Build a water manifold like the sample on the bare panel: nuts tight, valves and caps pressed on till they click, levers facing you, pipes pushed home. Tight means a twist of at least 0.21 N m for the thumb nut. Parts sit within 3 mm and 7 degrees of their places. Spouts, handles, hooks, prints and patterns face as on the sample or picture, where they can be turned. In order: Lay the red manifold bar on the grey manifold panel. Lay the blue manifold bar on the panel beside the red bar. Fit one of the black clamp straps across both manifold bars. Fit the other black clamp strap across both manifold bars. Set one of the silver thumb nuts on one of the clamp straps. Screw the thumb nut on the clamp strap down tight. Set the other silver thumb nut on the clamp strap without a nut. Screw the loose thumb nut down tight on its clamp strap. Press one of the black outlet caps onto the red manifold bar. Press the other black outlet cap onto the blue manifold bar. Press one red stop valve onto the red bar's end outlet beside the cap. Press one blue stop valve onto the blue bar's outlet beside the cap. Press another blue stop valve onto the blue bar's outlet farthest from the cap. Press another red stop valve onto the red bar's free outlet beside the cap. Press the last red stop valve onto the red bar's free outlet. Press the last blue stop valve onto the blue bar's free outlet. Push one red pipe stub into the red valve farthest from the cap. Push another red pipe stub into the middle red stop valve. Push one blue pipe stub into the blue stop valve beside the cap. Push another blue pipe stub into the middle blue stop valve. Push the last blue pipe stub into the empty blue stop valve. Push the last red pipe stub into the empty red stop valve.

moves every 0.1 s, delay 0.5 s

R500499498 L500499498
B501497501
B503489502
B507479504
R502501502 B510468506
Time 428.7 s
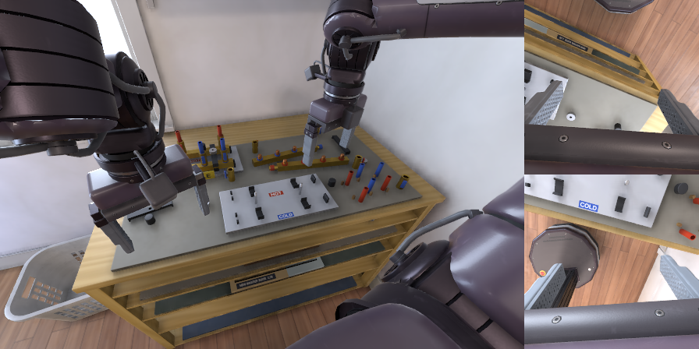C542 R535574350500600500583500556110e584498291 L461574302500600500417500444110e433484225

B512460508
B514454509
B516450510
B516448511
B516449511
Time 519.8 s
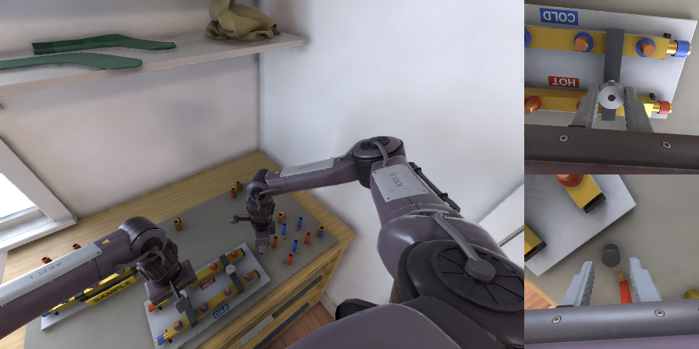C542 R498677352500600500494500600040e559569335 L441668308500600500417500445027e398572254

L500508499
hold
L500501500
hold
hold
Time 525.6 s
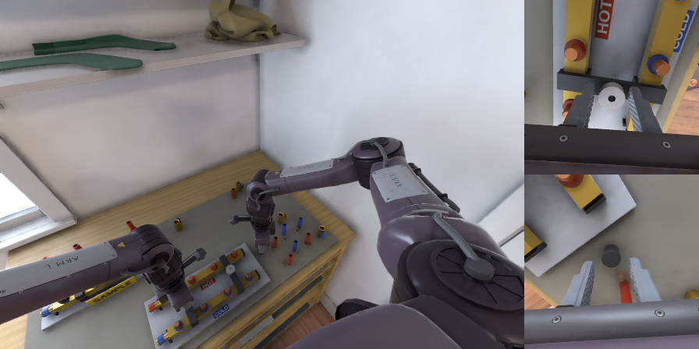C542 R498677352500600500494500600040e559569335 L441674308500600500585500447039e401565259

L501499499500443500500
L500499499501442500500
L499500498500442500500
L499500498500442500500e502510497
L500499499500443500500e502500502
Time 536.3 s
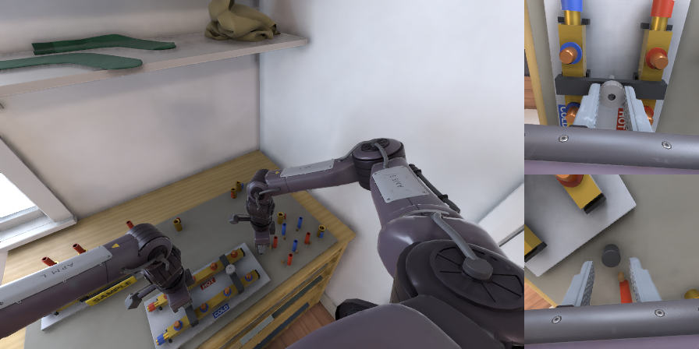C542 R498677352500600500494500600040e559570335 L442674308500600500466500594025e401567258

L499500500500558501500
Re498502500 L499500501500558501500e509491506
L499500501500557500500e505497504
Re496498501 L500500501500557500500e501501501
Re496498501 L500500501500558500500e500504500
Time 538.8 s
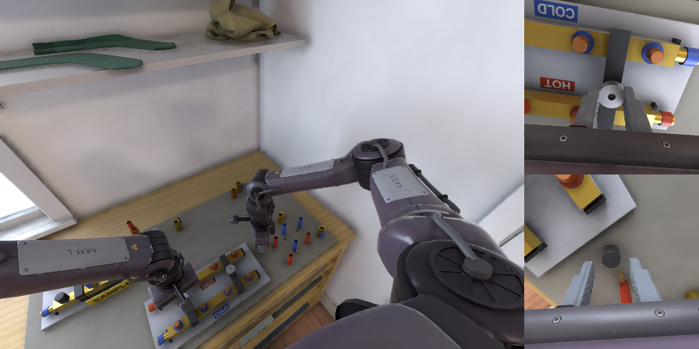C542 R498677352500600500494500600040e560570335 L441674308500600500420500439025e415545268

L500499498500453500500
L500499499500444500500
L500500499500443500500e482528490
L499500499501443500500
L499500498501442500500
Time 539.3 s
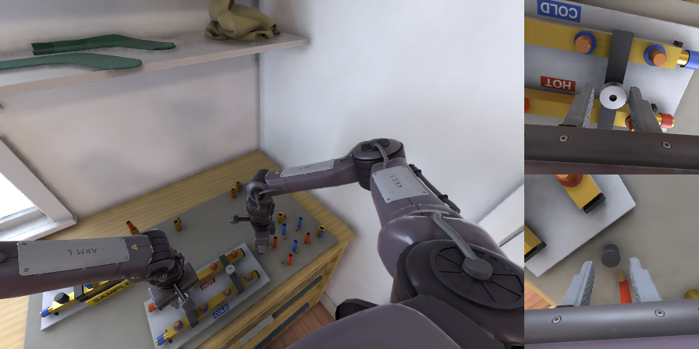C542 R498677352500600500494500600040e559570335 L441674308500600500432500427039e413547267

L500499498500442500500
L500499498500442500500
L500499499500442500500
L500500499500443500500
L500500499500443500500
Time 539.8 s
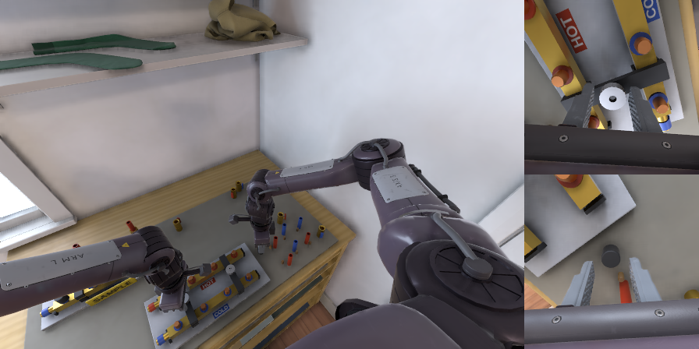C542 R498677352500600500494500600040e560570335 L442674308500600500544500410039e404559261

L500500498500442500500
L500499498500442500500e500513496
L500499499500442500500
L500499499501443501500
L500500498500443501500e501514495
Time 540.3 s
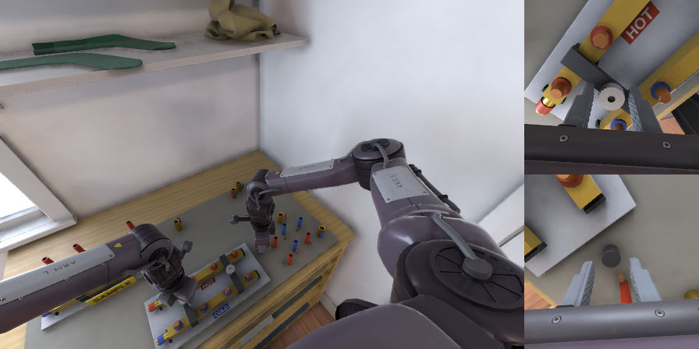C542 R498677352500600500494500600040e560570335 L442674308500600500600500499039e401570257

L500500499500442500500
L500500499500442500500e502511496
L500499498500443500500e501502500
L500499499501442500500e501500501
L500499499501442500500e501499502
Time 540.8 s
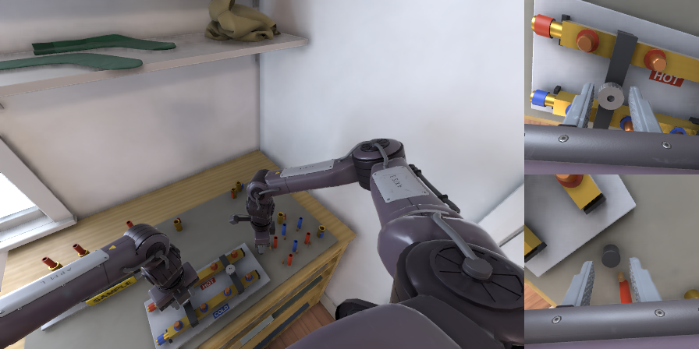C542 R498677352500600500494500600040e560570335 L442674308500600500555500584039e400577253

L500499498500442500500e502500502
L500499499500442500500e502501501
L500500498500442500500e501499501
L500499498500442500500e501500501
L500499499500443500500e501500501
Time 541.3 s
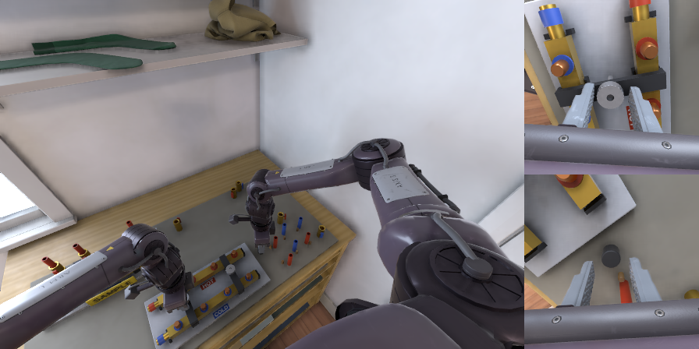C542 R498677352500600500494500600040e560570335 L442674308500600500450500586039e400580252

L500500499500442500500
L500499499501446500460e502509497
L499499498500467500500
L499499498500489500500
hold
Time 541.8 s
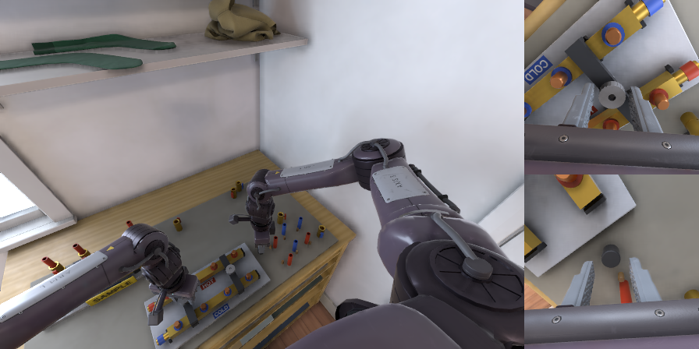C542 R498677352500600500494500600040e560570335 L442674308500600500402500483039e400580252

hold
hold
L501499499500504500500
L501499499500524500500
L501499499500546500500
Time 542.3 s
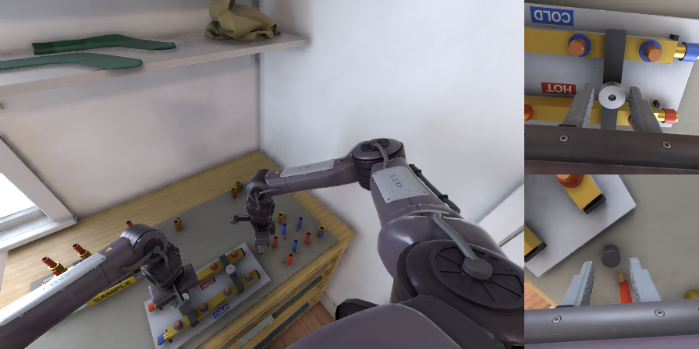C542 R498677352500600500494500600040e560570335 L441674308500600500417500445026e400583251

L501500499500556500500e501486508
L500500499500558500500
L500500499500558500500
L500500499500558500500e502482509
L500500499500558500500
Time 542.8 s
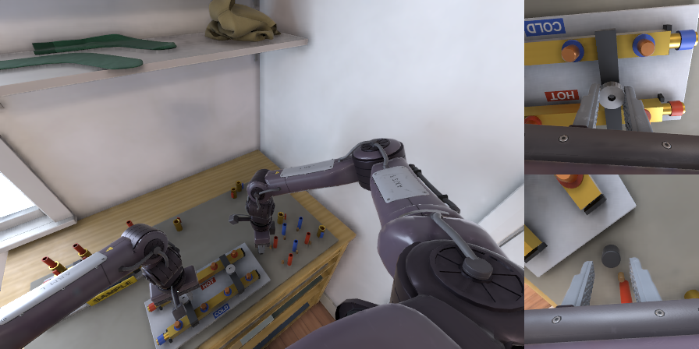C542 R498677352500600500494500600040e560570335 L442674308500600500401500489025e400580252

L500500499500558500500
L500500499500558500500
L500500499500558500500e507482510
L500500499500557500500
L500500500500557500500
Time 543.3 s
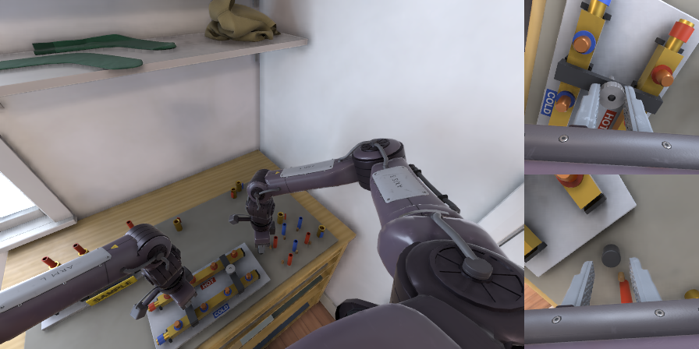C542 R498677352500600500494500600040e559570335 L442674308500600500437500578025e400571256

L500500500500558501500
L500500500500558501500e513481511
L500500500500558500500
L500500500500558500500e509490507
Re497500501 L500500500500558501500e503500502
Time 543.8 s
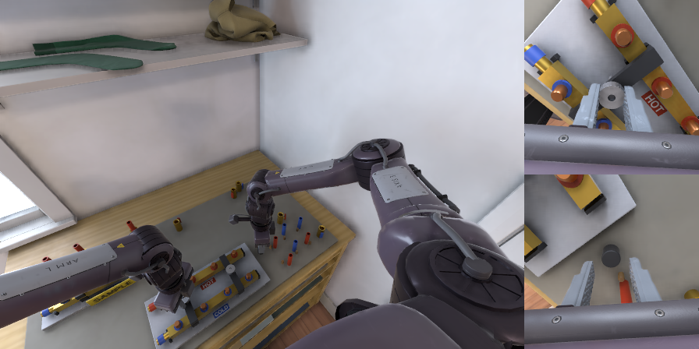C542 R498677353500600500494500600040e559570335 L442675308500600500541500591025e403562261

L500500500500558500500e502503501
L500500500500558500500e502503502
Re498499500 L500500500500558500500e501504500
L500500500500557500500e503501502
L500500500500557500500e504499503
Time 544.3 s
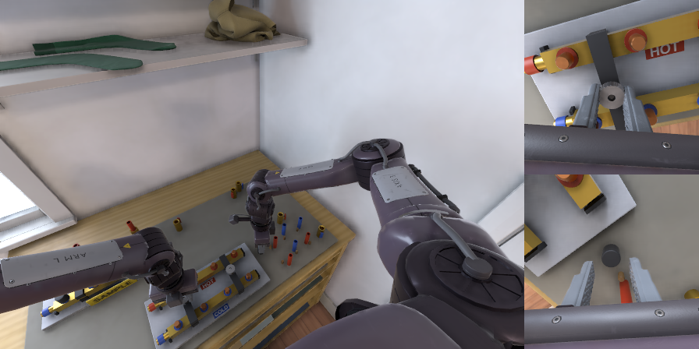C542 R498677353500600500494500600040e559570335 L441674308500600500600500503025e407555264

Re497502501 L501500500500558500500e502502501
Re496501501 L501500500500558500500e500504500
L501500500500558500500
L501500500500558500500
L501500500500558500500
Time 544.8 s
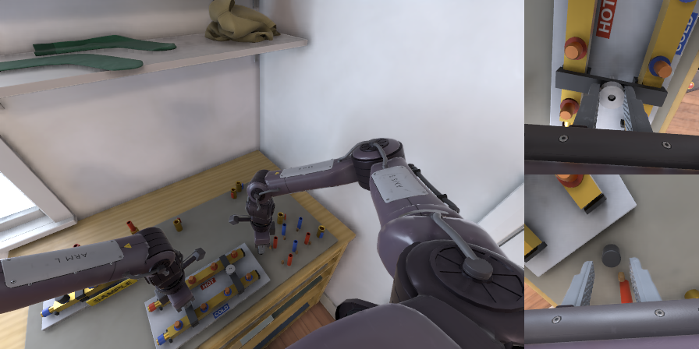C542 R498677352500600500494500600040e559570335 L441675308500600500548500412025e407554264

L501500499500553500500e520483510
L500500499500533500500
L500499499500512500500
hold
hold
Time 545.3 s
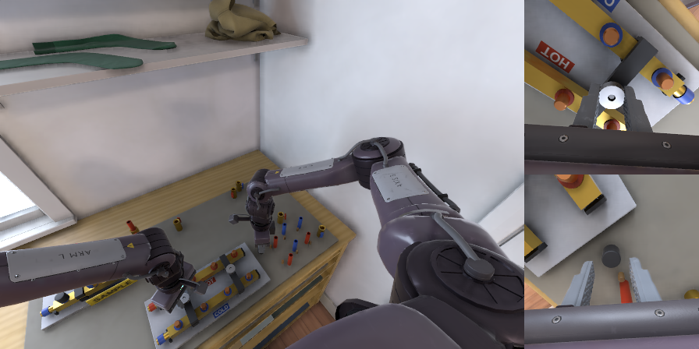C542 R498677352500600500494500600040e559569335 L441674308500600500442500418025e411549266

L500499499500499500514
hold
hold
hold
hold
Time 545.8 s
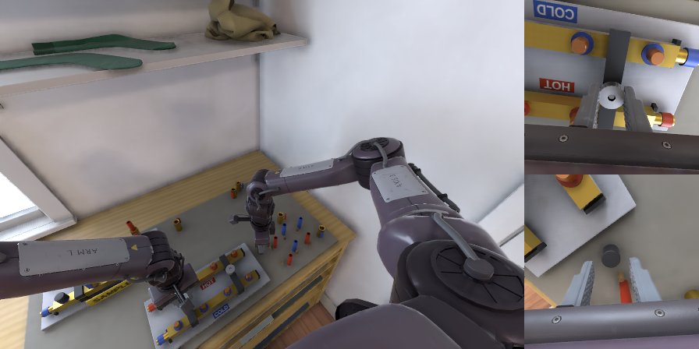C542 R498677352500600500494500600040e559569335 L442675308500600500421500439025e415546268

hold
L500500498500496500500
R499502498500499500500 L500500498500476500500
R499507498 L500500499500454500500
R500515498 L500499499501445500500
R499519499 L500499499501444500500e482525490
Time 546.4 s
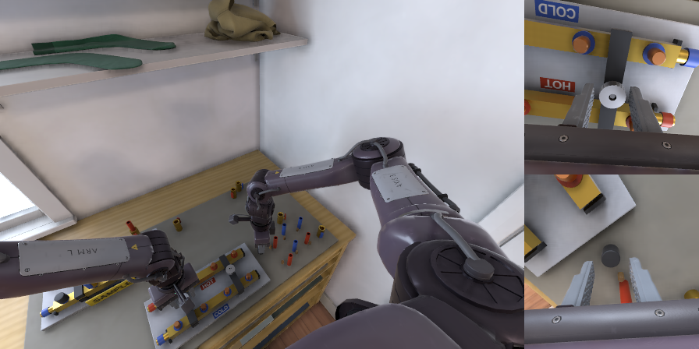C542 R498677352500600500494500600040e559569335 L441674308500600500421500439039e415546267

R500516499 L500500498500443500500
R500509499501500500460 L499500498500443500500
R501503498 L500499499500443500500
L500499499500443500500
R500499499 L500500498501443500500
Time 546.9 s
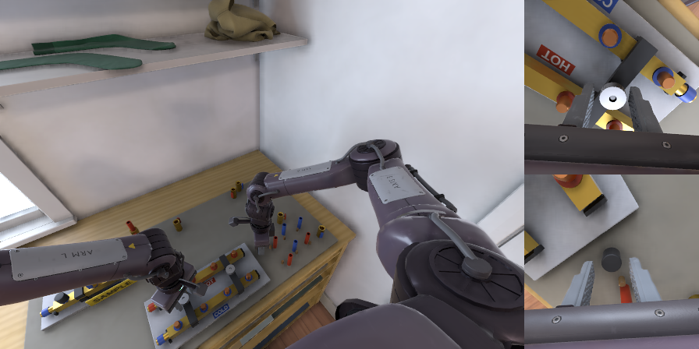C542 R498682352500600500493500600040e557572335 L442674308500600500478500402039e407554264

L500500498501444500500
L500499499500444500500
L499499499500443500500
L500500498500443500500
L500500498500447500460
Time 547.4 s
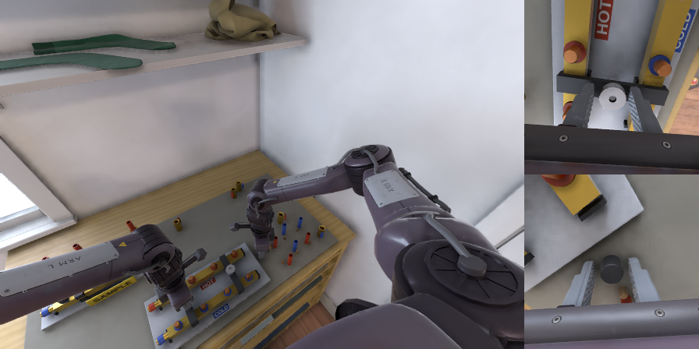C542 R498686352500600501493499600024e556574335 L442675308500600500584500445039e402565259

L500499499500467500500
L500499499
hold
hold
hold
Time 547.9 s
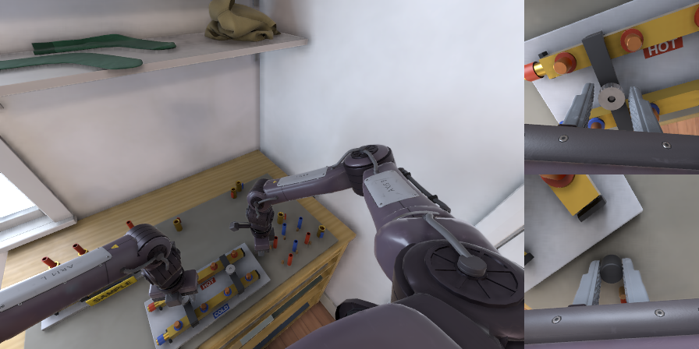C542 R498686352500600501493499600023e556574335 L442675308500600500588500547039e400575254

L501499499500504500500
L501499499500524500500
L501500499500546500500
L501500499500555500500e503482508
L500500499500556500500
